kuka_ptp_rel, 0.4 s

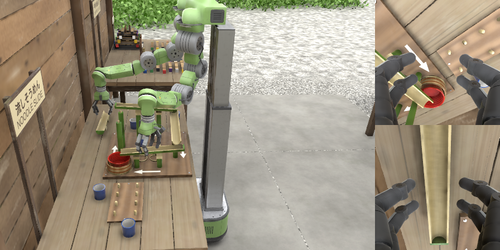R joints -4 19 40 22 150 98 -25, 593 -158 103, 0 0 -100, -100 1 0, 61, tips 19 -38 146, 18 39 146, -18 38 146, -18 -38 146. L joints 55 -25 66 71 59 -147 -123, 289 497 226, 0 0 -100, 60 80 0, 62, tips 18 39 146, 18 -39 146, -18 -39 146, -18 39 146. Torso joints 806. Base. Camera 247 1883 1086, -9 -88 -47, -100 8 3

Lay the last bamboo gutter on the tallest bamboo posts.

R: PTP_REL {A1 -0.01, A2 6.83, A3 -11.91, A4 -2.19, A5 3.84, A6 -9.48, A7 3.87}
R: GRIP(59.9)
L: PTP_REL {A1 0.11, A2 -0.09, A3 0.03, A4 0.09, A5 0.05, A6 -0.02, A7 -0.08}
L: GRIP(61.9)
